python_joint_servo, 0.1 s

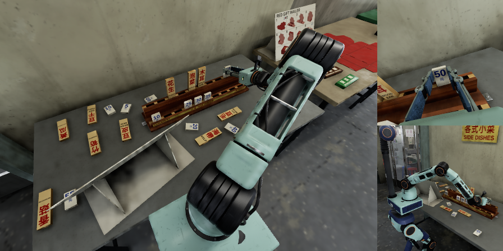R joints 68 59 12 83 93 51 -138, 575 -487 927, 95 3 -32, 1 -100 -4, 41. Torso joints 331. Base. Camera -16 100 1459, 53 -29 -80, -48 -88 0
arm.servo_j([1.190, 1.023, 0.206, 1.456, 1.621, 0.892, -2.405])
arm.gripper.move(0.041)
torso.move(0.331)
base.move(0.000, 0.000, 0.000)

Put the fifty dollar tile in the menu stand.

arm.servo_j([1.242, 1.091, 0.254, 1.472, 1.705, 0.968, -2.586])
arm.gripper.move(0.030)
